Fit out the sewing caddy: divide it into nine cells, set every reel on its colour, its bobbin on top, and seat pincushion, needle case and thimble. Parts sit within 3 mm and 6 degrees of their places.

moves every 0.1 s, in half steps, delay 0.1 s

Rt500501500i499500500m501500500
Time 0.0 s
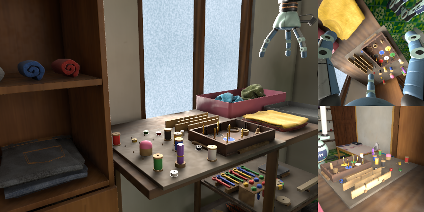C513 R619509498500600499442499418142t500418647i571541647m429541647e635420417

R489504507500504500500t500512500i490494500m510494500
R472510518500512500500
R458524530500524500500t500510499i491495499m509495499
R448538538500538500500t500507499i491495499m509495499
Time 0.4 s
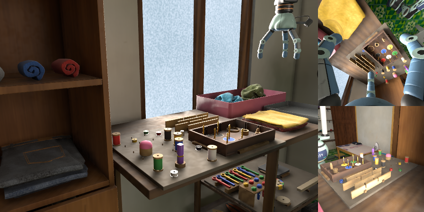C513 R615510501500600499437499422125t500429647i561535647m439535647e634421420

R445546539500546500500t500506500i490495500m510495500
R445548539502552501500t500505500i490494500m510494500
R445548539502558501500t500506500i489494500m511494500
R445550539502562501500t500507500i490494500m510494500
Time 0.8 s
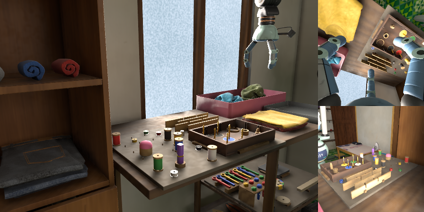C513 R603521509501600499413500451104t500437647i550529647m450529647e629426431

R448550538502566501500t500508500i490494500m510494500
R448552538501568503500t500508500i490494500m510494500
R445552539501570503500t500509500i490494500m510494500
R445550539502570501500t500509500i490494500m510494500
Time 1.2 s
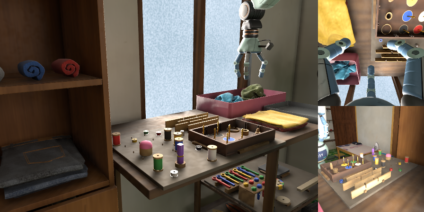C513 R589533519500600499400500506075t500448646i537521647m463521647e620437446

R446550537502568501500t500511500i490494500m510494500
R446550537502566501500t500512500i490494500m511494500
R446552537502564501500t500512500i489494500m511494500
R448554538501560503500t500512500i490494500m510494500
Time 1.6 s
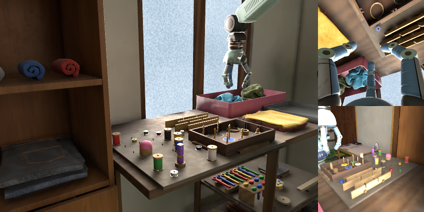C513 R579543526501600499412501548051t500460647i526515647m474515647e614446453

R450556535501552503500t500512500i495497500m505497500
R453560534502548501500t500512500i496498500m504498500
R462556526502538501500t500501500i497498499m503498499
R475550517502524501500t500506497i488493495m512493495
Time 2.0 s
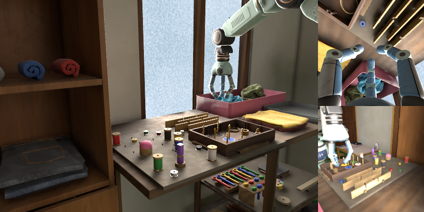C513 R568556534501600499437501578030t500475647i519511647m481511647e607460462

R487534509502514501500t500505500i499500500m500499500
R496514502t500509497i492496496m508496496
Rt500514495i486492492m514492492
R500500500t500500501i501500500m500501500
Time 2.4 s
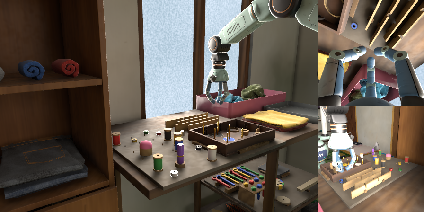C513 R566562536500600500445500583014t500481644i512507644m488507644e604467465

Ri509505504m491505504
B504502500
Rm493504503 B513509500
B525517500
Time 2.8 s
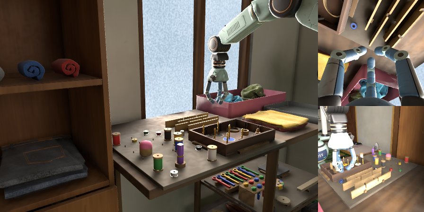C513 R565561536500600500445500583022t500480646i516509646m484509646e604467465

B536524499
B543528499
B544529499
B540527499
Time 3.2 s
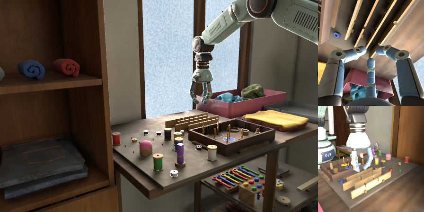C513 R545562537500600500445500583024t500480646i517510646m482510646e587466466

B532522500
B522515500
B509506500
hold
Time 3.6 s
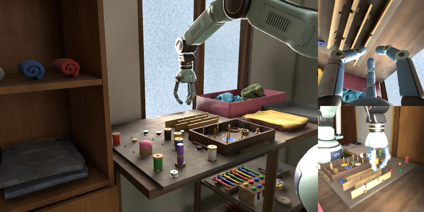C513 R529562537501600500445500583024t500480646i517510646m482510646e569467466

hold
hold
hold
hold
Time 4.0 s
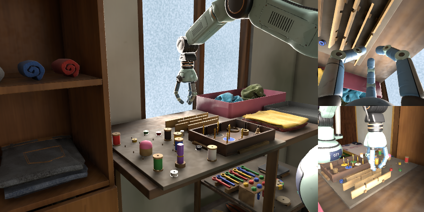C513 R531562537500600500445500583024t500480646i517510646m482510646e569467466

hold
hold
hold
R501522498
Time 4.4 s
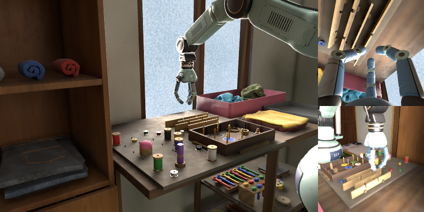C513 R530562537500600500445500583024t500480646i517510646m482510646e569467466

R503546495
R503562495
R501564498
R501558498
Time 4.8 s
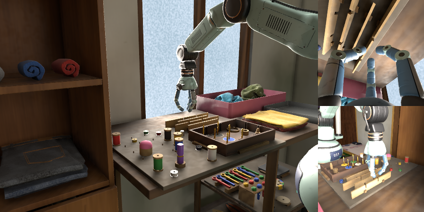C513 R531572536500600500445500583024t500480646i517510646m482510646e568470468

R500544500
R500526500
R498512499
hold
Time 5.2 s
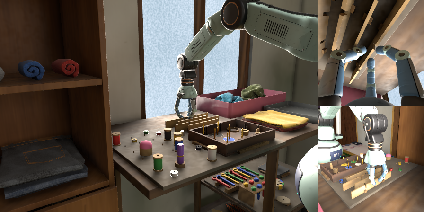C513 R531580536500600500445500583024t500480646i517510646m482510646e567475470

R500502500
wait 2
Rt500505500i497498500m504498500
hold
Rt500505500i497498500m504497500
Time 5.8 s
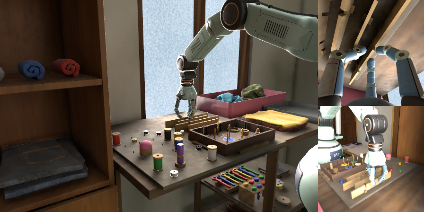C513 R531581536500600500445500583023t500481646i517510646m483510647e567475470

Rt500505500i497498500m504497500
Rt500505500i497498500m504497500
Rt500505500i497498500m505498500
Rt500499500i496498500m505497500
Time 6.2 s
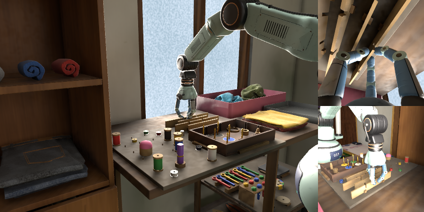C513 R531581536500600500445500583012t500487647i513508646m488507647e567475470

Rt500499500m505497500
Ri501500500m505496499
Rt500502500i500499500m502498499
Rt500512494i488493493m513492491
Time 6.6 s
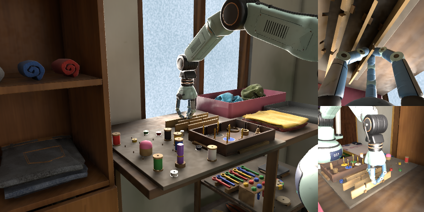C513 R531581536500600500445500583007t500486647i510506646m492505648e567475470

Rt500521488i476486483m523486481
R500496500t500526483i471483476m529482473
R501474498500504500500m527482475
R501450498500510500500
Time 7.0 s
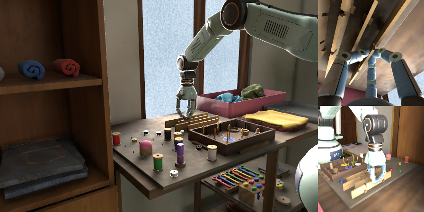C513 R531580536500600500445500583000t500489646i506504644m496504645e567475470

R506426494500532500500
R511410486499556502500
R519416474499568502500
R527432465500572500500
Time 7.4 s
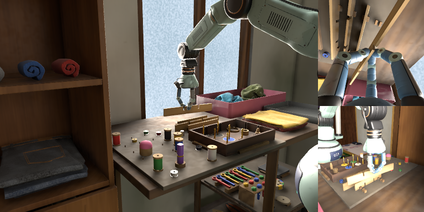C513 R532565535500600500467499594000t500489646i506504644m496504645e570465465

R533454455498574499500
R537474448497574501500
R540488447499572502500
R540494447500572500500
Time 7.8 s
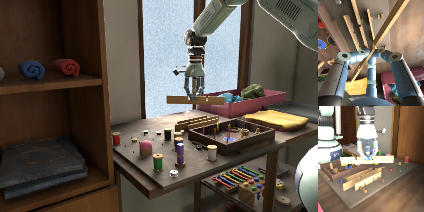C513 R539554525500600500522500598000t500489646i506504644m496504645e574450457

R537496448498572499500
R535498451497572501500
R536498449497574501500
R536498449500574500500
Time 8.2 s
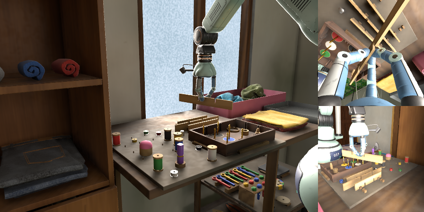C513 R547553513500600500570500572000t500489646i506504644m496504645e579441449

R536496449500572500500
R538496451497572501500
R538498451497572501500
R537498448500572500500
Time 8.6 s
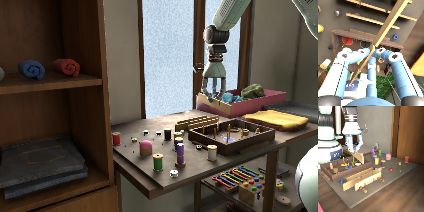C513 R556553502499600500597500523000t500489646i506504644m496504645e584434441

R538498446500574500500
R540500443497574501500
R544508440497574501500
R544518440498572499500
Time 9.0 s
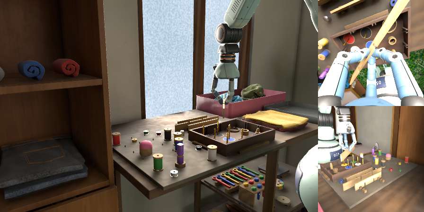C513 R564553490499600500595501468000t500489646i506504644m496504645e588428433

R540538443498570499500
R535556451500564500500
R523560470500546500500
R510550487498526499500
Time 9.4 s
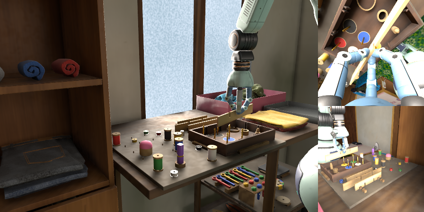C513 R573561477499600500565501424000t500489646i506504644m496504645e590426431

R502530497
R500508500500502500500
hold
hold
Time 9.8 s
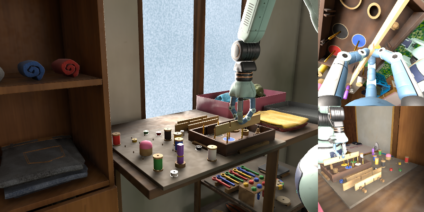C513 R575568476500600500556500417000t500489646i506504644m496504645e588429435

R500500500500500500500
R498502499502502501500
R497504498501504503500
R495506497500504504500
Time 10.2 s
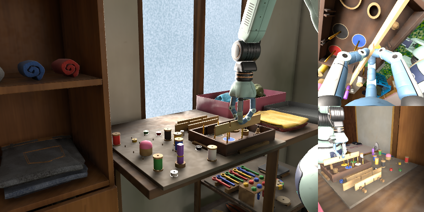C513 R574568476499600500555501416000t500489646i506504644m496504645e588429435

R497508498497502505500
R498510499
R500510500
R503506502
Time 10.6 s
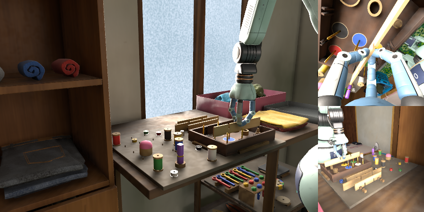C513 R574570475497600499554501416000t500489646i506504644m496504645e588430437

R505504503
R505504503501500498500
R502504501502500497500
R498504499
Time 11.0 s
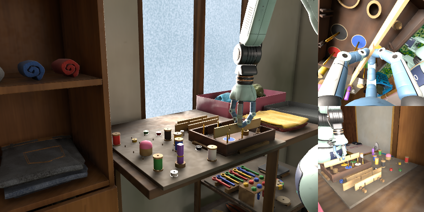C513 R574571476497600499554501416000t500489646i506504644m496504645e588431438

hold
R498504499
R498508499501500498500
R498510499
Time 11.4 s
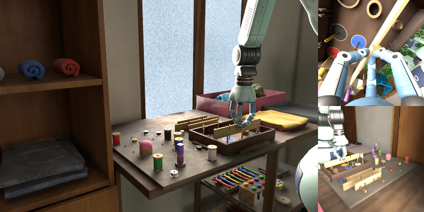C513 R574572475498600500554501416000t500489646i506504644m496504645e587431438

R500510500
R500510500
R500512500
R500512500
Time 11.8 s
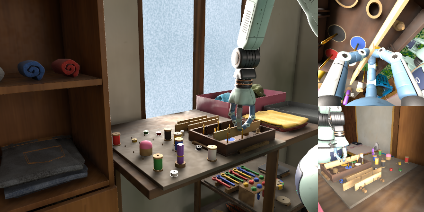C513 R574574475499600500554501416000t500489646i506504644m496504645e586432440

R500510500
R500510500
R500510500
R500510500
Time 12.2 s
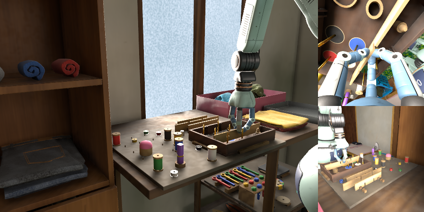C513 R574577475499600500554501416000t500489646i506504644m496504645e585434442

R500510500
R500510500
R500510500
hold
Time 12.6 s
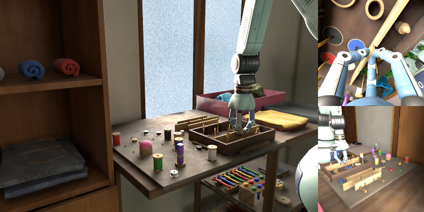C513 R574579475499600500554501416000t500489646i506504644m496504645e584435444

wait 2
Rt500519489i480488484m521486482
Rt500507497i492495496m508495495
Rt500499500i501500500m499500500
Rt500497500i503502500m497501500
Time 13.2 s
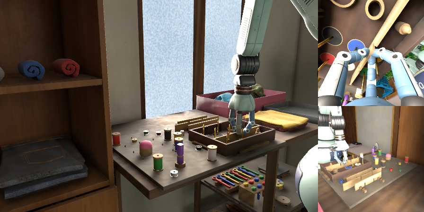C513 R574579475499600500554501416001t500488646i507504645m496505645e584436444

Rt500496500i504502500m496502500
Rt500494499i505503500m492504500
Rt500494500i505503501m491504501
Rt500498500i505502501
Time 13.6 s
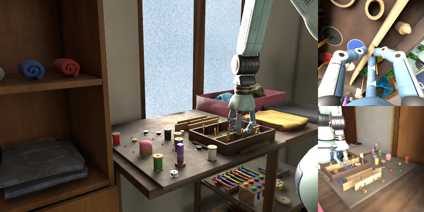C513 R574579475499600500554501416013t500483646i511507645m490508645e584436444

R500496500i503501501m496501501
R500474500500494500500i502501501
R499448502500486500500
R491434511502460501500
